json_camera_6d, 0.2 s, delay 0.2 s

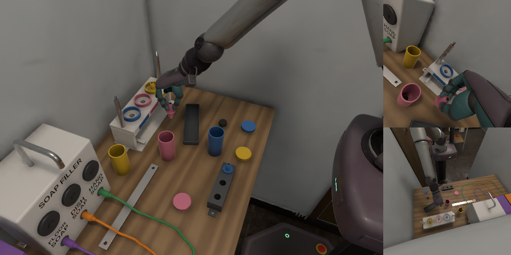R -68 -71 839, 0 69 73, -98 -16 15, 8, tips 16 33 124, 24 55 125, 6 57 125, -10 43 56, -22 42 51. Base. Camera 735, 0 -68 -73
{"arm": {"position": [-0.068, -0.071, 0.839], "rotation": [-0.218, 0.708, -0.671, -0.976, -0.159, 0.150], "gripper": 0.008, "thumb": [0.016, 0.033, 0.124], "index": [0.024, 0.055, 0.125], "middle": [0.006, 0.057, 0.125], "ring": [-0.010, 0.043, 0.056], "little": [-0.022, 0.042, 0.051]}, "base": [0.000, 0.000, 0.000]}

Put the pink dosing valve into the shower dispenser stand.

{"arm": {"position": [-0.159, -0.138, 0.879], "rotation": [-0.219, 0.711, -0.668, -0.976, -0.162, 0.147], "gripper": 0.000, "thumb": [0.016, 0.043, 0.121], "index": [0.023, 0.051, 0.124], "middle": [0.006, 0.051, 0.123], "ring": [-0.010, 0.042, 0.057], "little": [-0.022, 0.042, 0.051]}, "base": [0.000, 0.000, 0.000]}
